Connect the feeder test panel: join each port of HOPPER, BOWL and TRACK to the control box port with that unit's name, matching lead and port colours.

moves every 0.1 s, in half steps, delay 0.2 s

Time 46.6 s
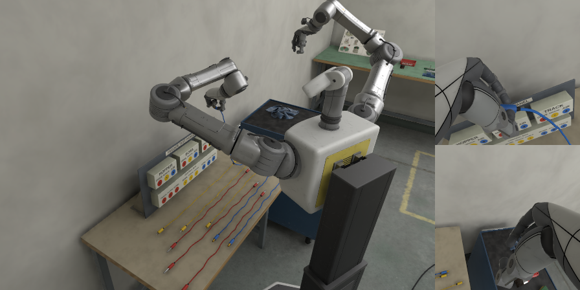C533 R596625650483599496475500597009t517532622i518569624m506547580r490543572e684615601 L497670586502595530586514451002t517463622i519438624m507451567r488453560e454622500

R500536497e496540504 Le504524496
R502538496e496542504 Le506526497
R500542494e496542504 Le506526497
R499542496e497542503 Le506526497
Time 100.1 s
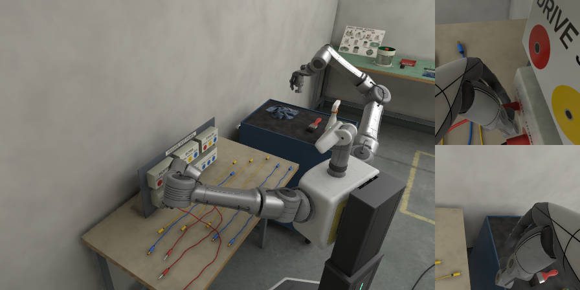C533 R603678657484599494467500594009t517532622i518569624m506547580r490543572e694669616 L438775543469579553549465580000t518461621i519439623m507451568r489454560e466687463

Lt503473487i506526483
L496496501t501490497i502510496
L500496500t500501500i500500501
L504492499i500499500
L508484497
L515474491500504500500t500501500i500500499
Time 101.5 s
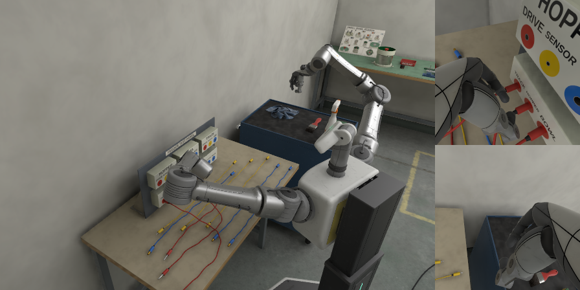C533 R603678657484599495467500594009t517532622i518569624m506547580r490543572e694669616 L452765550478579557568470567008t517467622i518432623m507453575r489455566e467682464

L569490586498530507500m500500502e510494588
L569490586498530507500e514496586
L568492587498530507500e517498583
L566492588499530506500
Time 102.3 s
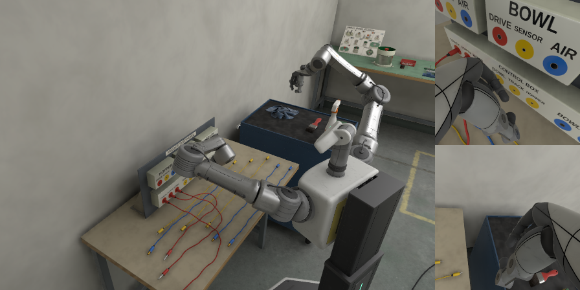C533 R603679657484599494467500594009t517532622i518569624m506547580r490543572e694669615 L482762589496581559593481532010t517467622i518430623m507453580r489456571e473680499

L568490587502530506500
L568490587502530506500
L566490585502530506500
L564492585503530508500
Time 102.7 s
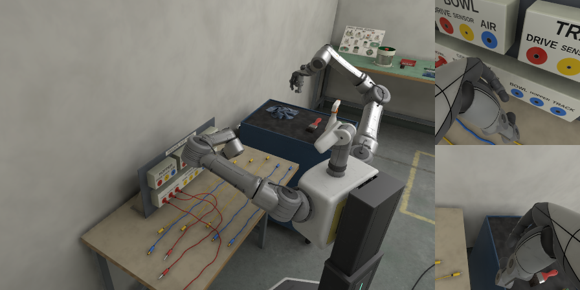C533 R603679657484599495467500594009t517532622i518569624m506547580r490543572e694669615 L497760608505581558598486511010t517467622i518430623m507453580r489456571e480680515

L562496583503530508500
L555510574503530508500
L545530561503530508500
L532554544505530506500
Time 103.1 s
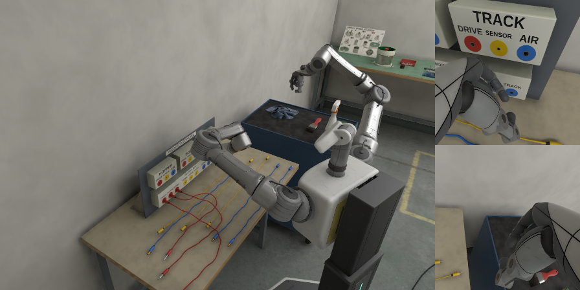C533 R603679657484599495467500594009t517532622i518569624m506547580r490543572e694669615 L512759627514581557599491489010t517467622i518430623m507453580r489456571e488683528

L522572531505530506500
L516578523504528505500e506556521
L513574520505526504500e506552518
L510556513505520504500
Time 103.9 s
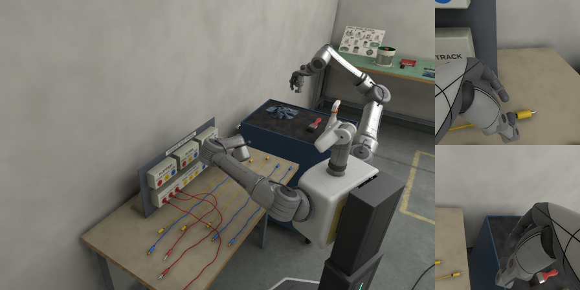C533 R603679657484599494467500594009t517532622i518569624m506547580r490543572e694669615 L523782642527581552588500453010t517467622i518430623m507453580r489456571e494699539

hold
hold
hold
L499498496
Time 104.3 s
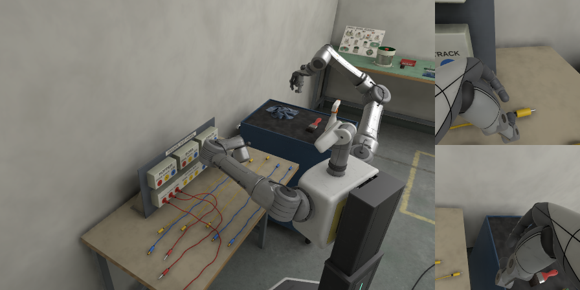C533 R603679657484598494467500594009t517532622i518569624m506547580r490543572e694669615 L523783642528581552588500453010t517467622i518430623m507453580r489456571e494700538

L500502500
L502506506500502500500
L505514516
L508522527501502502500
L509528531501504502500
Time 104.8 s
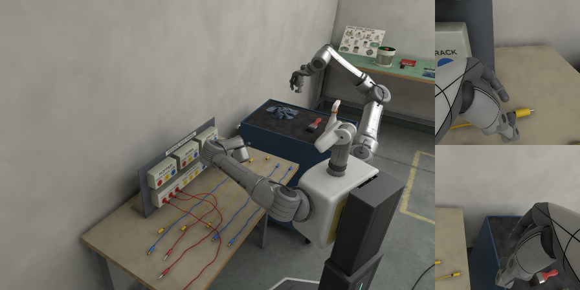C533 R603679657484598494467500594009t517532622i518569624m506547580r490543572e694669615 L523784643528581552588500452010t517467622i518430623m507453580r489456571e494701539

L506528524
L504524512500502500500
L501520502
L499516498
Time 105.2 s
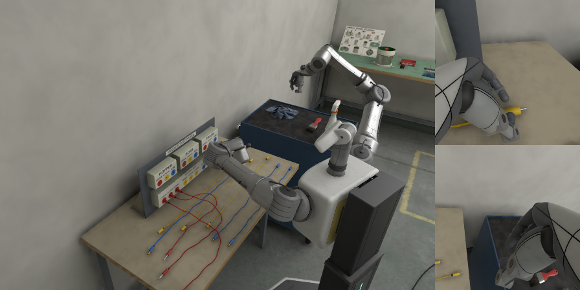C533 R603679657484598494467500594009t517532622i518569624m506547580r490543572e694669615 L525790649529581551587500450010t517467622i518430623m507453580r489456571e498706543

L500512497
L500506497
hold
Lt500497500i500504499m500500499r500500499
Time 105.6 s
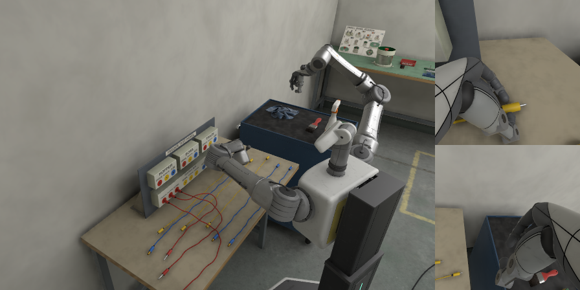C533 R603678657484598495467500594009t517532622i518569624m506547580r490543572e694669615 L525793650529581551587501450010t517467621i518430623m507453580r489456571e500709544

Lt500493498i501508497m500500496r500500497
Lt501490498i502511496
Lt501489497i502509496m500500497r500500497
Lt500491498i501507497m500500497r500500497
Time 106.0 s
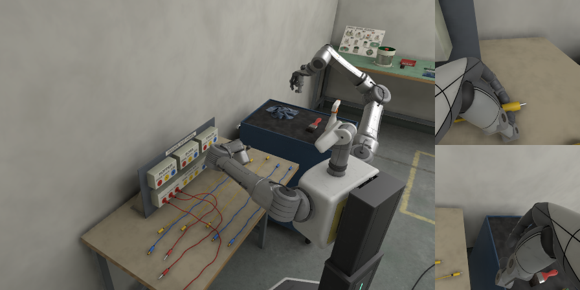C533 R603679657484598494467500594009t517532622i518569624m506547580r490543572e694669615 L525794650529581551587500450004t517464620i519436621m507453577r489456569e500709544

Lt500491498i501508498m500500497r500500497
Lt500491498m500500497r500500497
L500498497t500491498i501508497m500500497r500499497
L500496497t500490497i501509496m500500497r500499497
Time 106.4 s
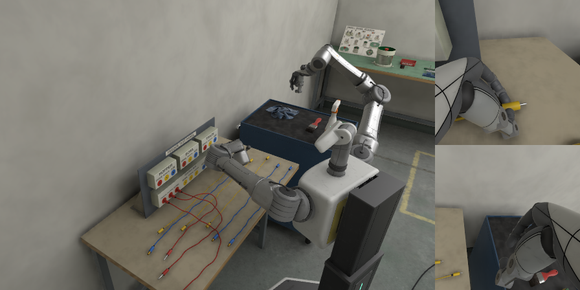C533 R603679657484598494467500594009t517532622i518569624m506547580r490543572e694669615 L525794650529581551587500450000t518462620i519438622m507453573r489456566e500709544

L500486497t501490497m500500497r500499497
L499470496500498500500t500492498i501508497m500499498
L496460488499494498500t500496499i501504499m500499498r500499498
L489462476500486497500t500497499i501503499m500499499
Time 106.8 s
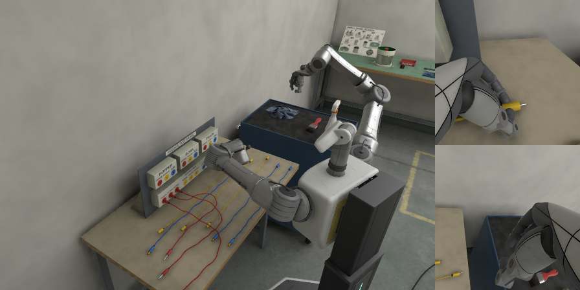C533 R603679657484598494467500594009t517532622i518569624m506547580r490543572e694669615 L525792650529581551587500450000t518462621i519438622m507453569r489455562e499709544

L481468466499478496500t500497499m500499499r500498499
L476478456498470494500t500496499i500504498
L472484448498466491500t500494498i500506497
L471488447498464491500t500493498i501507497
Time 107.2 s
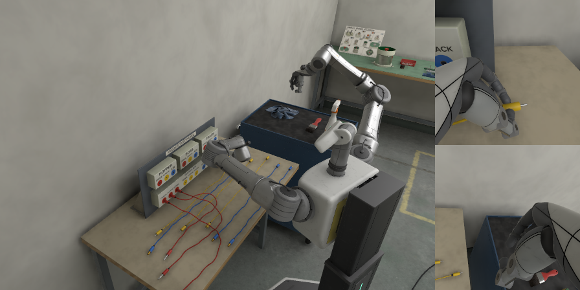C533 R603679657484598494467500594009t517532622i518569624m506547580r490543572e694669615 L522785645524581554592498461002t518462621i519437623m507452568r489453560e497703542

L470488445498462491500t500492497i501508496
L470488445497462492500t501491497i502509496e493486491
L471488447497464492500t501489496i502510495
L469488448497464492500t501490497
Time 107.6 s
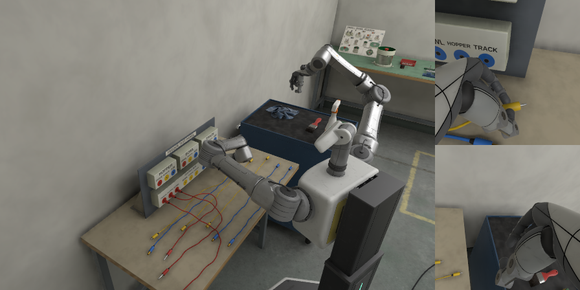C533 R603679657484598494467500594009t517532622i518569624m506547580r490543572e694669615 L515782634515580559599491487001t518462621i519438622m507451568r489453560e493700538

L468488446497462490500t501489496i502510495
L470488445498462491500t501489496
L470488445498464491500t501489496
L471488447501464492500t501489496i501511495
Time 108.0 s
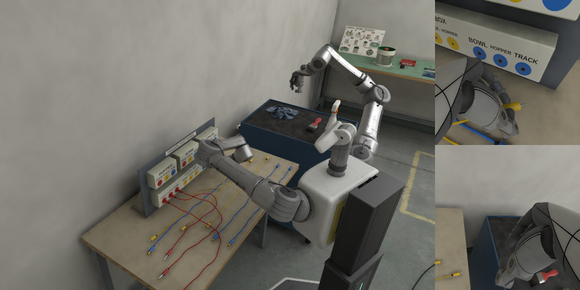C533 R603679657484598494467500594009t517532622i518569624m506547580r490543572e694669615 L509780623504580560598485514001t518461621i520438622m507451568r489453560e490697534

L469488448502462493500t501489497
L469490448502462493500t501489497
L469490448504462492500t501489496
L469488448504462492500t501489496
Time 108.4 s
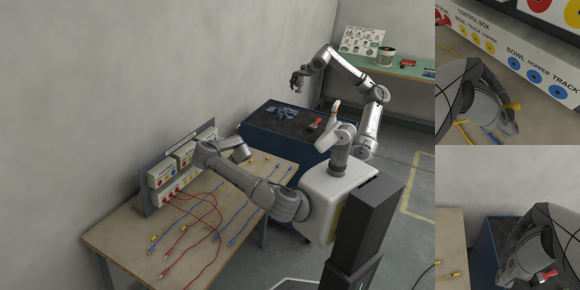C533 R603679657484598494467500594009t517532622i518569624m506547580r490543572e694669615 L502777612492579560590479539000t518461622i519438623m507451568r489453560e486696530

L471488447504464492500t501489496
L471488447504464492500t501489496
L469488448504462492500t501489496
L469488448504462492500t501489496
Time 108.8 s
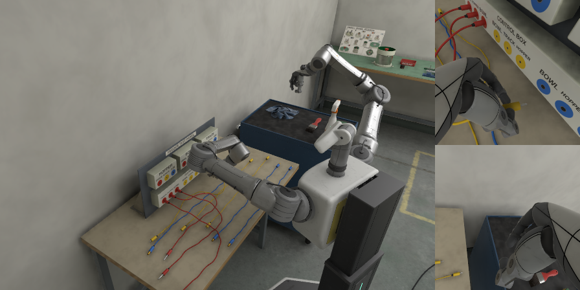C533 R603679657484598494467500594009t517532622i518569624m506547580r490543572e694669615 L495775601480578559575473561000t518461622i519438623m507451568r489453560e482696525

L468492456502468493500t500489496
L465494469502474496500t500489496
L465498487502482496500t501491497i502509496
L462504504500490497500t500495499i501506498
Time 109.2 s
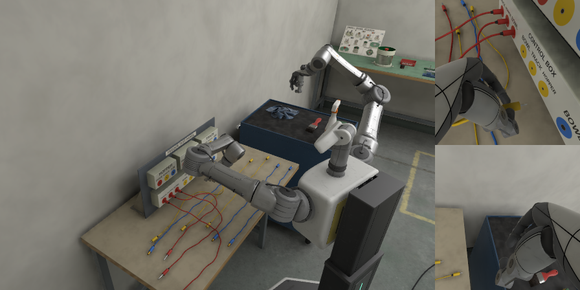C533 R603679657484598494467500594009t517532622i518569624m506547580r490543572e694669615 L488773591470578555555467577000t518461622i519438623m507451568r489453560e478696518

L467508513500496500500t500497499i501504498
L477506510t500496499
L486502505t500496498
L496498501t500496499
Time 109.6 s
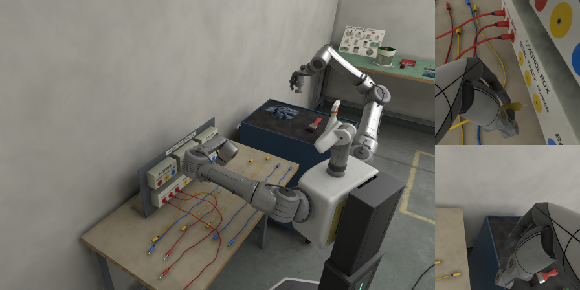C533 R603679657484598494467500594009t517532622i518569624m506547580r490543572e694669615 L481774593467578553549466580002t518462622i519437623m507451568r489453560e477697517

hold
hold
Lt500495498i500505498
hold
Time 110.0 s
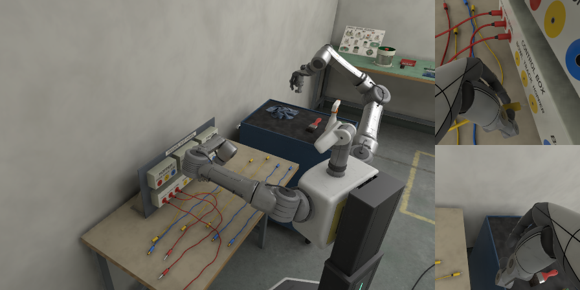C533 R603679657484598494467500594009t517532622i518569624m506547580r490543572e694669615 L480774593467578553550466580002t518462622i519437623m507451568r489453560e477698517

hold
L499498496
hold
hold
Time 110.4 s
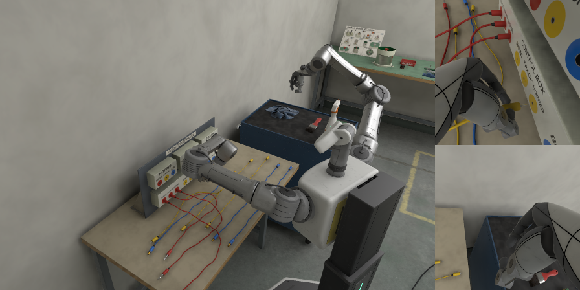C533 R603679657484598494467500594009t517532622i518569624m506547580r490543572e694669615 L480774593467578553550466580002t518462622i519437623m507451568r489453560e477698517

hold
L499500498
L497500500501498502500
L497500502504498505500
L495498504504498505500
L492498503502498503500
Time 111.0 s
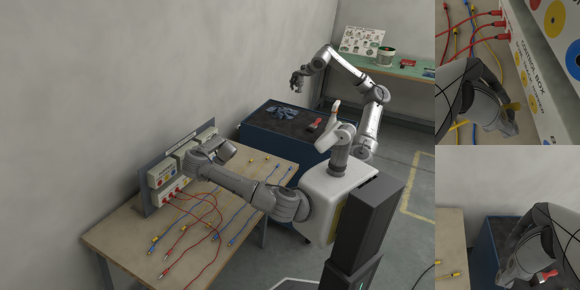C533 R603679657484598494467500594009t517532622i518569624m506547580r490543572e694669615 L479775593467578553549466580002t518462622i519437623m507451568r489453560e477698517

L491498505
L492498503501500502500
L496498501
hold
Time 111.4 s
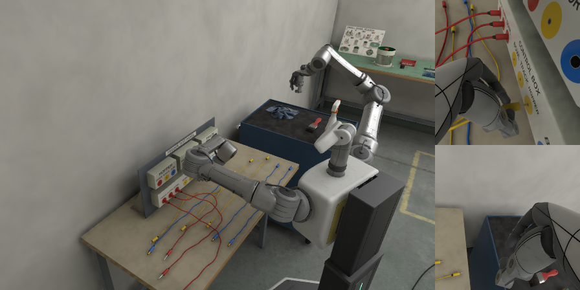C533 R603679657484598494467500594009t517532622i518569624m506547580r490543572e694669615 L478774595464576554549466580002t518462622i519437623m507451568r489453560e478698518

hold
L493500501t500491497i502510495m500500501r500501501
L488500504t501485495i503515492
L483500508t501482493i504518490
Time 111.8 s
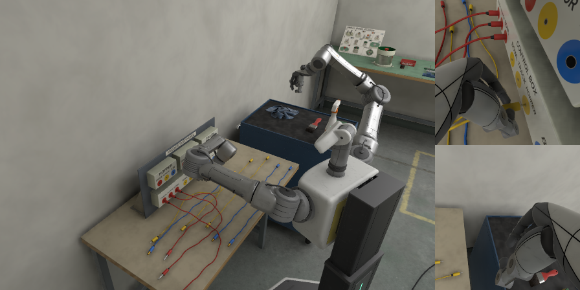C533 R603679657484598494467500594009t517532622i518569624m506547580r490543572e694669615 L477774595464576554549466580002t518462622i519437623m507451568r489453560e478698518

L480502510t502478491i504520488
L480502510t502475489i505523486r500500499
L477502510t503472486i506525483m500500499
L482502509t504469484i506528481
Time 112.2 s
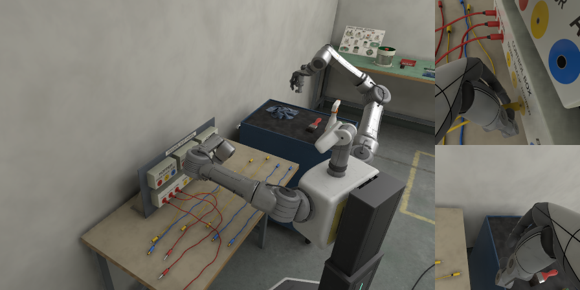C533 R603678657484598495467500594009t517532622i518569624m506547580r490543572e694669615 L476775597464576554550466580000t518461621i519439622m507451568r489454561e478699519

L486500505t504466481i507530478
L488500504t504466481
L490498503t504466481
Lt504466481
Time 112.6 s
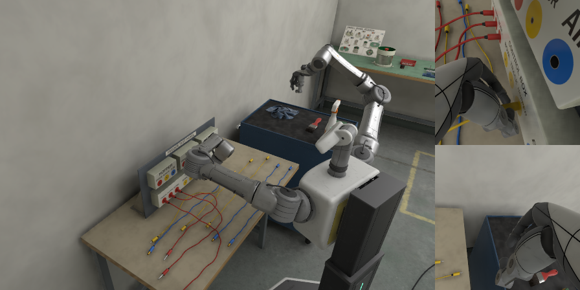C533 R603678657484598495467500594009t517532622i518569624m506547580r490543572e694669616 L475775597464576554550466580000t518461621i519438622m507451568r489454560e478699519

Lt504466481
Lt504466481
Lt504466481
L491500502t503473487i505524484
L494498499t501491497i502509496
L499496498t500501500i499500500
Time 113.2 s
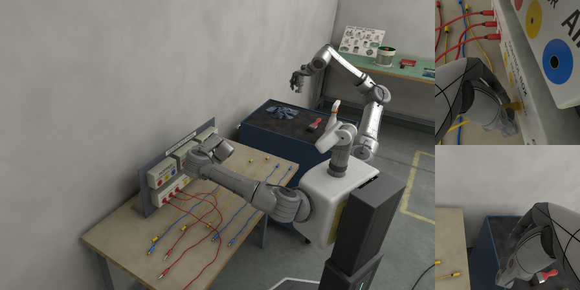C533 R603678657484598494467500594009t517532622i518569624m506547580r490543572e694669616 L475774597464576554550466580000t518461621i519438622m507451568r489454560e478699519

L502492496i500499500
L506488495t500501500i500499500
L513478490500504500500t500501500
L519470485498510501500t500503500i500498500
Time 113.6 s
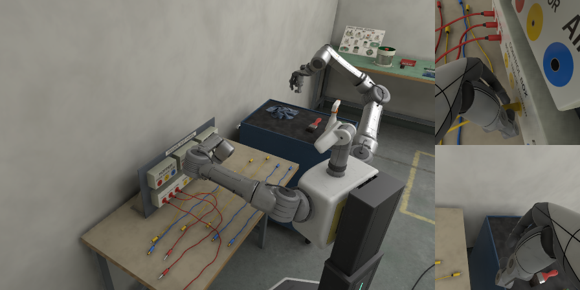C533 R602679657484599494467500594009t517532622i518569624m506547580r490543572e694669616 L475774597463576554549466580002t518462622i519437623m507451568r489454560e478698518

L523468484497520502500i499498499
L529472488495528504500t499503500i499496500m500501505r500501504
L536484505494534505500i499497501m500501506r500503507
L546496520494536505500t500502500i500498501m500500506r500502508
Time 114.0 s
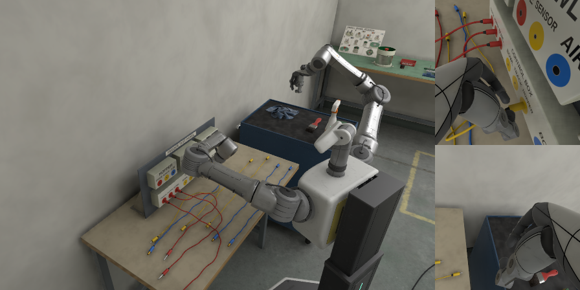C533 R603679657484598494467500594009t517532622i518569624m506547580r490543572e694669615 L479768595468576557558468575006t517465621i519434622m507451568r489454560e477694516

L555506535495536506500t500502501m500500507r500501506
L563512545496538508500m500500506r500500504
L564516549496538508500i500499500m500501504
L564514549496538505500m500500502e530506545
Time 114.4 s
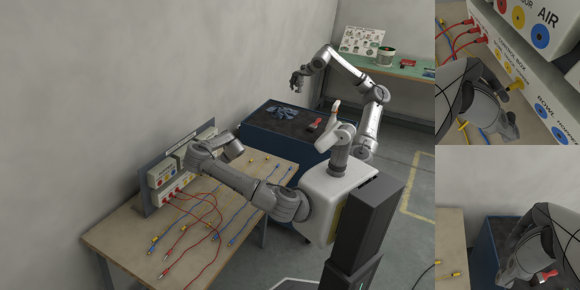C533 R603679657484599494467500594009t517532622i518569624m506547580r490543572e694669615 L490768601481577560577474558009t517467622i518431623m507453577r489456569e479692518

L564514549496538505500r500500501e530504542
L564514549498538507500m500500501e532504541
L564514549498536507500e529512538
L564514549498536507500e532512538
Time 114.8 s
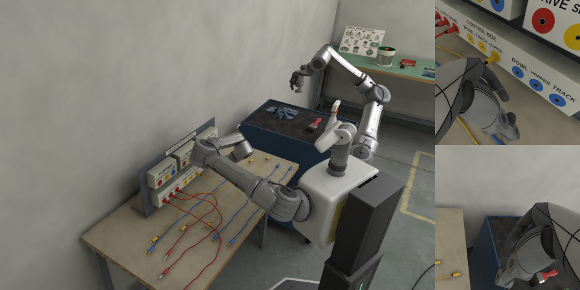C533 R603679657484599494467500594009t517532622i518569624m506547580r490543572e694669615 L505772612494579561592480535010t517468622i518430623m507453579r489457571e485693528

L564516549501538507500
L564514549502538509500
L562512550502538509500
L564514549501538507500
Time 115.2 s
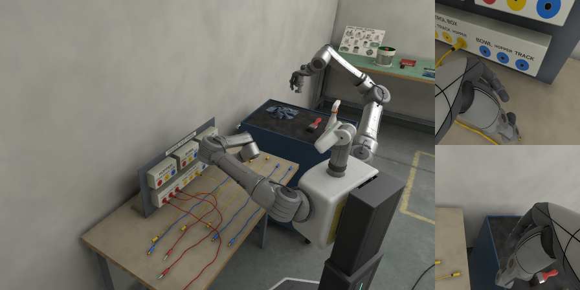C533 R603679657484598494467500594009t517532622i518569624m506547580r490543572e694670615 L519775624506580560599486508010t517468622i518430623m507453580r489457571e492694536

L564514549502538506500
L562514550502538506500
L557514547503538508500
L552514541503538508500
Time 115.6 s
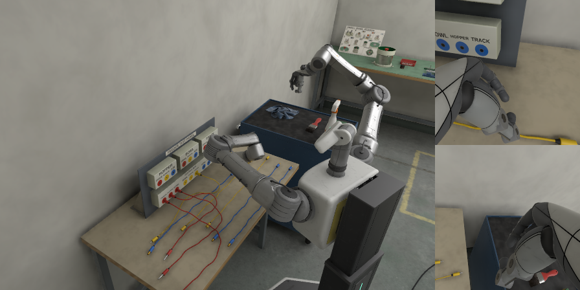C533 R603679657484599494467500594009t517532622i518569624m506547580r490543572e694669615 L533779635518580557598492480010t517468622i518430623m507453580r489457571e499697543

L544514534503536508500
L537512527504532505500
L523508520504524505500
L514504512504516502500
